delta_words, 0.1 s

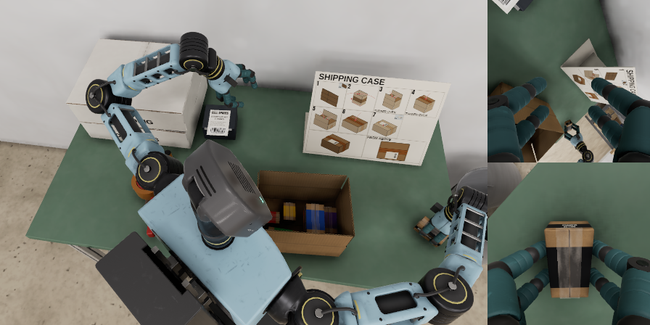R 568 1032 349, 0 100 0, -74 0 -67, 38, tips 18 -26 130, 19 28 131, -19 28 131, -19 -26 130. L -21 720 655, 48 85 22, 60 -50 62, 48, tips 19 32 131, 19 -32 131, -19 -31 131, -19 32 131. Base. Camera 1062, -2 86 51, 100 2 0

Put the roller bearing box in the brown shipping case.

R up 40 tipaway 0 close 15t500526490i500459480m500459480r500539480 L right 0 close 1i500500500m500500500r500500500 B500500500
